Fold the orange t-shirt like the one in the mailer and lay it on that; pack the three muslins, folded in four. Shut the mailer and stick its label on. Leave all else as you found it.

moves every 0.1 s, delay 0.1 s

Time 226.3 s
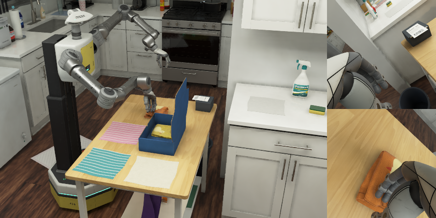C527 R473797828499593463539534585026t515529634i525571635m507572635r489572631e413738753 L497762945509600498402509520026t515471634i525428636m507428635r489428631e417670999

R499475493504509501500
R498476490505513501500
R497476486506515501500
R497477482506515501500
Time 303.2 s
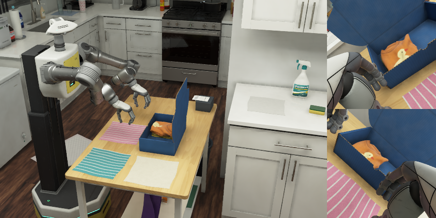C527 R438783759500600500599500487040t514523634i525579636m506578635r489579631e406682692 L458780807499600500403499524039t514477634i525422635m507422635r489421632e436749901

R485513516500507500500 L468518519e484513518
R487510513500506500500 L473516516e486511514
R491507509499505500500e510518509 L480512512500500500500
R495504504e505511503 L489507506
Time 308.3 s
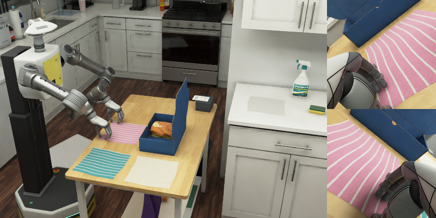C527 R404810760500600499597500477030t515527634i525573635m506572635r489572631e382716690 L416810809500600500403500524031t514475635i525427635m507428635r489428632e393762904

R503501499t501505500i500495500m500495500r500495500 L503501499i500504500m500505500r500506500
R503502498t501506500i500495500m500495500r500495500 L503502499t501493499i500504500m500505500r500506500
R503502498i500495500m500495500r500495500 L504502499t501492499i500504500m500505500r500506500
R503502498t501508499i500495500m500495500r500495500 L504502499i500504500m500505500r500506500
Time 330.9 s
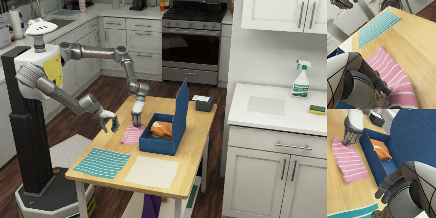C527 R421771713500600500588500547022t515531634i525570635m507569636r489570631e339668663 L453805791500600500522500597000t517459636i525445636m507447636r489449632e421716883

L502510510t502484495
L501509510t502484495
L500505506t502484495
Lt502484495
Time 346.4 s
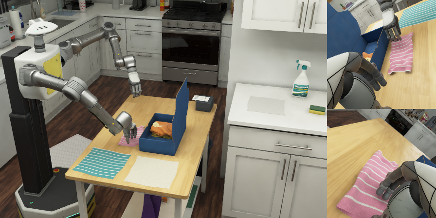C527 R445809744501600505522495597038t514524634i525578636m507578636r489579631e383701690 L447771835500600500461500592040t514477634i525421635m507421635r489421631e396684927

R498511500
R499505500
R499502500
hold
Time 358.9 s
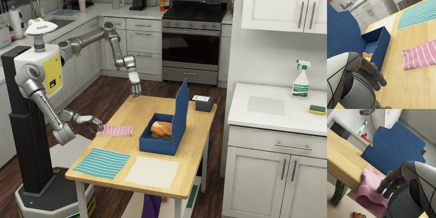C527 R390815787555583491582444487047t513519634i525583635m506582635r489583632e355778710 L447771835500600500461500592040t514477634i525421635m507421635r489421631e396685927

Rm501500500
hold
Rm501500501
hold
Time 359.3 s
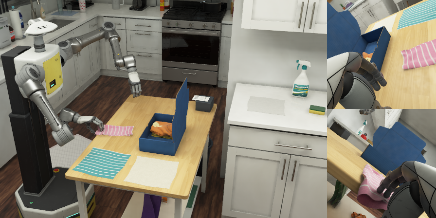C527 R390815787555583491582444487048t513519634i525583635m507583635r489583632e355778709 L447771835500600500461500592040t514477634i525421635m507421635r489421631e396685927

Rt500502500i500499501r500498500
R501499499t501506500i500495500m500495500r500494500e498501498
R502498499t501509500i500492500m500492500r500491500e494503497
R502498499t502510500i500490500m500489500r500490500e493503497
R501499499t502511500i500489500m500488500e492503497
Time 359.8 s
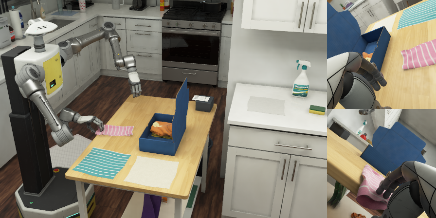C527 R391815787555583491582444487036t515526634i525578636m507579636r489576632e353779708 L447771835500600500461500592040t514477634i525421635m507421635r489421631e396685927

R501499499t501504500i499494500m500497500r500494500e492504497
R501500499t501503500i499493499m500501499r500495500e492504497
R501500499t500501499i499496499m499496499r500495500e492504497
R501499499t500506498i499494498m499495499e492504497
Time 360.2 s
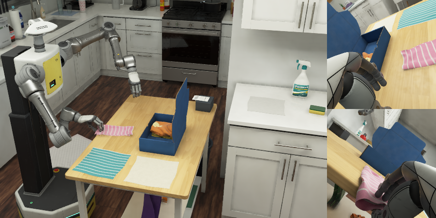C527 R392814787555583491582444487024t516533634i525571636m507576636r489568632e349781708 L447771835500600500461500592040t514477634i525421635m507421635r489421631e396685927

R502498499t501509497i499493498m500494499e492504498
Rt500507498e493503498
R500499498t500505499
Rt499502500
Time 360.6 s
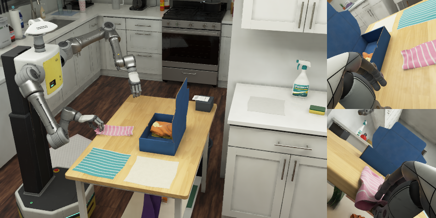C527 R393813786555583491582445487011t517541632i524566634m507569635r489565632e347783707 L447771835500600500461500592040t514477634i525421635m507421635r489421631e396685927

Rt499502500i500497500m500499500
Rt499502500i500497500m500498500r500499500
Rt499502500i500497500r500498500
R499500500t499502499i500496499m500498499
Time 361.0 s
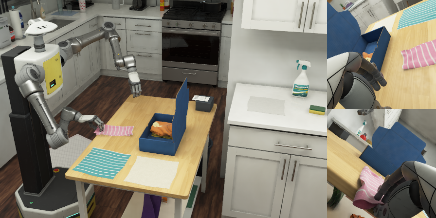C527 R393813786555583491582444487007t517543632i524565635m507568635r489564632e347782707 L447771835500600500461500592040t514477634i525421635m507421635r489421631e396685927

Rt499502499r500498500
Rt499501500m500498500
Rt499501500
Rt499501500
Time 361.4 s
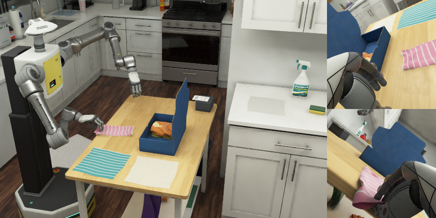C527 R393813786555583491582444487004t518544632i525564634m507566634r489562632e347782707 L447771835500600500461500592040t514477634i525421635m507421635r489421631e396685927

Rt499501500r500499500
R499500500t499501500i500496500e496502499
R499498500t499502500e493504499
R499497500t499502500i499496499m500498500r500499500e491505499
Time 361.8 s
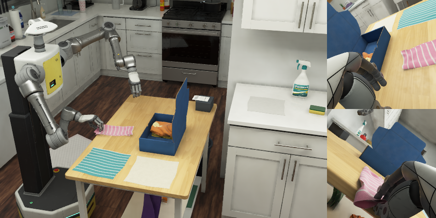C527 R393813786555583491582444487003t518545632i525562635m507566634r489562632e345783707 L447771835500600500461500592040t514477634i525421635m507421635r489421631e396685927

R499497500t499503499i499496498r500498500e491505499
R499496500t500503499i500496499m500498500e491504499
R499496499t500503499e492504499
Rt499503499e494503499
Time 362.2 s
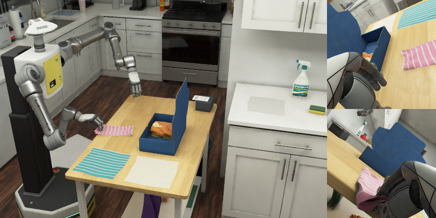C527 R393811786555583491582445487000t518546632i525560635m507564635r489560632e341785707 L447771835500600500461500592040t514477634i525421635m507421635r489421631e396685927

Rt500503499i499497499m500498500r500499500
Rt500504499
Rt500504499
Rt500504499i500496499r500499500
Rt500504499m500499499
Rt500504499
Rt500505499r500499500
Rt500505499m500499500
Rt500505498i499495498m500498500
Rt500505498r500499500
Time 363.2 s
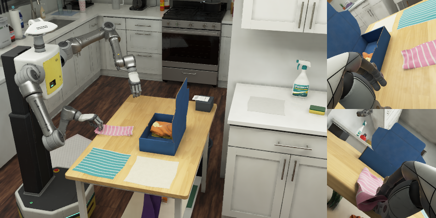C527 R393811786555583491582444487000t518546633i525560635m507562635r489557632e341786707 L447771835500600500461500592040t514477634i525421635m507421635r489421631e396685927

Rt500505498
Rt500505498
Rt500505498
R499498500t500505498
R500495500500499501500t500505498
R502491499501499504500t500505498e497500498
R504485498501498507500t500505499e493502497
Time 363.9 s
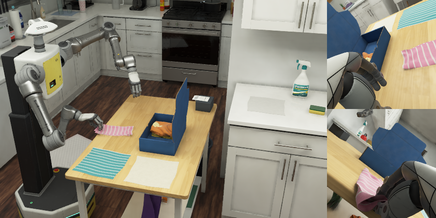C527 R394809786551585492585448488000t518546633i525560635m507561635r489557632e340786707 L447771835500600500461500592040t514477634i525421635m507421635r489421631e396685927

R506482498501498508500t500505499
R509480498501497509500t500505498
R512479498502497510500t500505498
R514479498502498511500t500505498
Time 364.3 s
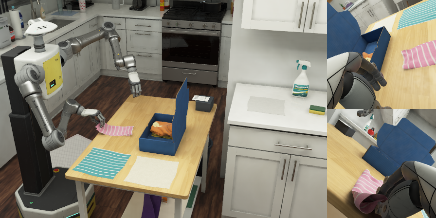C527 R397802786541591495591459490000t518546633i525560635m507561635r489557632e342784706 L447771835500600500461500592040t514477634i525421635m507421635r489421631e396685927

R516480498501500512500t500505498
R517482498501500512500t500505498e521490505
R519484497501500511500t500505498e522488503
R521487497501500511500t500505499e520488503
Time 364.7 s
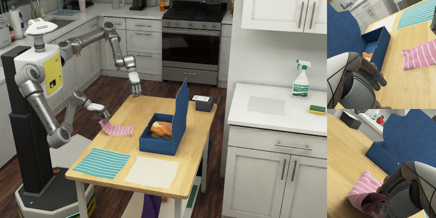C527 R404795785524597497597476490000t518546633i525560635m507561635r489557632e351780708 L447771835500600500461500592040t514477634i525421635m507421635r489421631e396685927

R522490497501500511500t500505499e519489504
R522492497501500511500t500505498e522484500
R523493496501500511500t500505498e522483500
R524495496502500510500t500505498e519485502
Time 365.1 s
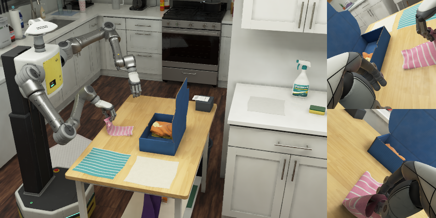C527 R415792784505600499599495490000t518546633i525560635m507561635r489557632e359774709 L447771835500600500461500592040t514477634i525421635m507421635r489421631e396685927

R523497497502500510500t500505498
R522499497501500510500t500505498
R520501497501500509500t500505498
R516503497501500507500t500505499
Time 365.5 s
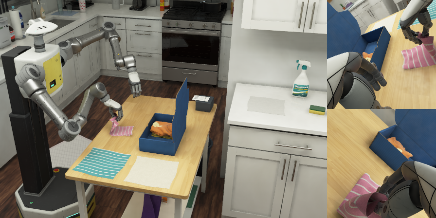C527 R423792784491600500599509490000t518546633i525560635m507561635r489557632e365770711 L447771835500600500461500592040t514477634i525421635m507421635r489421631e396685927

R511502498501501505500t500506499
R505501498t500506498
Rt500505498i499494499
R499499499500500500500t500505498m500498500r500499500
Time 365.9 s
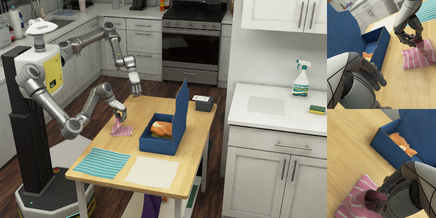C527 R426793783486599501598514490000t518546633i525560635m507561635r489557632e367769712 L447771835500600500461500592040t514477634i525421635m507421635r489421631e396685927

Rt500506498
Rt500507498m500498499
Rt500507498i499494498
Rt500507498r500499500
Rt500507498
Rt500507498
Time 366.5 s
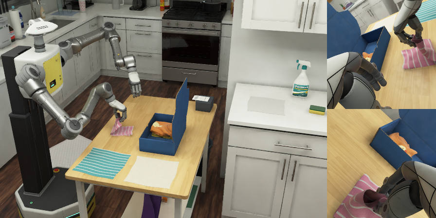C527 R426793783486599501598514490000t518546634i525560636m507560635r489555632e367769712 L447771835500600500461500592040t514477634i525421635m507421635r489421631e396685927

Rt500507498
Rt500507497m500498499
R502501499t500507497
R506502499500500502500t500507497
R510504498501500503500t500507498
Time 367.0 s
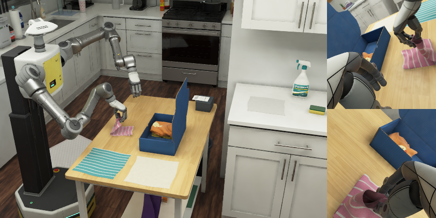C527 R427794783485599501598515490000t518546633i525559636m507560634r489555632e368769712 L447771835500600500461500592040t514477634i525421635m507421635r489421631e396685927

R512507498501500504500t500508498
R514510498501500505500t500508498
R514511498501500505500t500507498i498493498
R513512497501500504500t500507497r500499500
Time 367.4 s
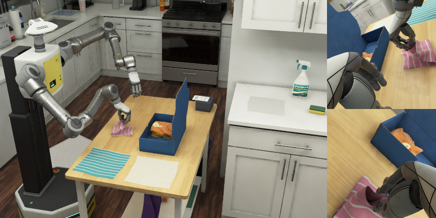C527 R434799782476597502597524490000t518546634i525560636m507560634r489555632e370768714 L447771835500600500461500592040t514477634i525421635m507421635r489421631e396685927

R512513497500500503500t500508497m499497500
R510514498500500502500t501508497e504496503
R509514499500500501500t501508497
R506512499t501508497i499493497
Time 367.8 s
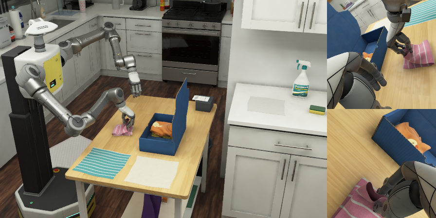C527 R438804782473596502596527490000t518545634i525559636m506559635r489554632e371766716 L447771835500600500461500592040t514477634i525421635m507421635r489421631e396684927

R504510499501500500500t501509497
R501506498t501509497
Rt501508497
R499499499500500500500t501508497
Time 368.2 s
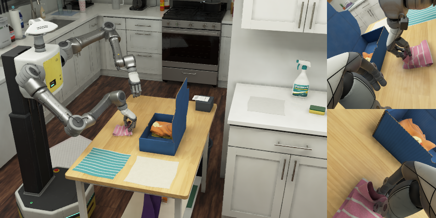C527 R439807782473596503596527490000t518546634i525559636m506559635r489554632e371767716 L447771835500600500461500592040t514477634i525421635m507421635r489421631e396684927

Rt501508497
Rt501508498
Rt501508498
Rt501508497
R501499499500500497500t500504498i499496498m500501499r500503500
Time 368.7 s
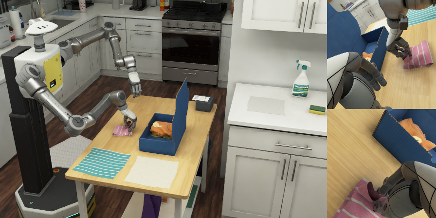C527 R439807782472596503596528490000t518546634i525560636m506559635r489554632e371767716 L447771835500600500461500592040t514477634i525421635m507421635r489421631e396684927

R503499499499500493500t498493500i500505500m501508500r500508500
R504499499499500491500t497484501i500513500m501513501r500518500
R503498499499500490500t497482501i500514500m500512501r500514500
R503498499499500490500t498488500i500509500r500509499
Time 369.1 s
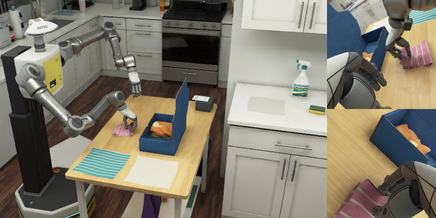C527 R442807781484599501598516490023t515532634i525571635m507571636r489569632e369768715 L447771835500600500461500592040t514477634i525421635m507421635r489421631e396684927

R504499499499500490500r500505500
R504500499499500491500t500499500r500503500
R504499499500500491500
R502499499500500493500
